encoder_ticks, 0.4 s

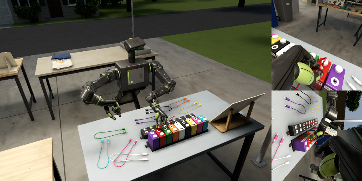R joints 96 48 -67 45 124 -91 -121, 612 -347 256, 64 25 -72, -37 93 0, 12, tips 15 28 124, 15 66 125, 7 43 74, -10 40 66, -22 39 59. L joints 80 -1 -77 65 25 -76 126, 678 -83 122, 48 -48 -73, -71 -71 0, 0, tips 17 -36 124, 17 -55 126, 7 -45 63, -10 -43 56, -22 -42 51. Torso joints 357. Base. Camera 1495 -566 935, -81 32 -49, 39 92 -4
3135,2593,1291,2559,3462,1014,667,12,15,28,124,15,66,125,7,43,74,-10,40,66,-22,39,59,2953,2040,1176,2783,2328,1188,3486,0,17,-36,124,17,-55,126,7,-45,63,-10,-43,56,-22,-42,51,357,0,0,2048

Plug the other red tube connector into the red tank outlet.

3136,2589,1291,2551,3461,1012,664,11,16,28,124,15,66,125,7,43,74,-10,40,66,-21,39,58,2946,2034,1171,2765,2330,1198,3482,0,19,-66,109,23,-24,108,7,-45,63,-10,-43,56,-21,-42,51,357,0,0,2048
